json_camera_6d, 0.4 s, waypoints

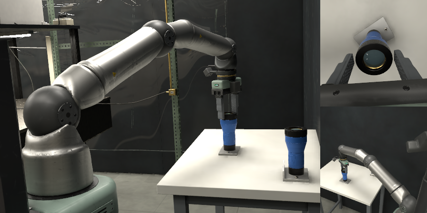R 236 24 1420, 7 98 16, 71 -16 68, 68. Base. Camera 410, -7 -98 -16
{"arm": {"position": [0.236, 0.024, 1.420], "rotation": [-0.696, -0.069, 0.715, 0.715, -0.161, 0.681], "gripper": 0.068}, "base": [0.000, 0.000, 0.000]}

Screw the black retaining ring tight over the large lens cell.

{"arm": {"position": [0.236, 0.024, 1.420], "rotation": [-0.708, -0.066, 0.703, 0.703, -0.162, 0.692], "gripper": 0.051}, "base": [0.000, 0.000, 0.000]}
